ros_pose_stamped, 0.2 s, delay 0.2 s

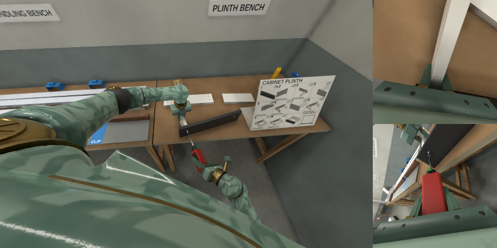R 307 69 54, 36 84 -40, 55 -54 -63, 42. L 510 262 44, -1 1 -100, 70 -71 -1, 18. Base. Head 25 55. Camera 96 31 667, 51 24 -82, 43 -90 0
right_pose: {position: {x: 0.3071, y: 0.0694, z: 0.0542}, orientation: {x: -0.821, y: -0.166, z: -0.312, w: 0.448}}
right_gripper: {position: 0.0418}
left_pose: {position: {x: 0.5104, y: 0.2625, z: 0.0438}, orientation: {x: -0.926, y: -0.378, z: 0.002, w: 0.005}}
left_gripper: {position: 0.0177}
base: {forward: 0.0000, left: 0.0000, turn_left: 0.000}
head: {pan: 0.442, tilt: 0.967}

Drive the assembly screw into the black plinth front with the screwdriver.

right_pose: {position: {x: 0.3093, y: 0.0726, z: 0.0539}, orientation: {x: -0.822, y: -0.160, z: -0.307, w: 0.451}}
right_gripper: {position: 0.0316}
left_pose: {position: {x: 0.5087, y: 0.2591, z: 0.0439}, orientation: {x: -0.926, y: -0.379, z: 0.002, w: -0.001}}
left_gripper: {position: 0.0000}
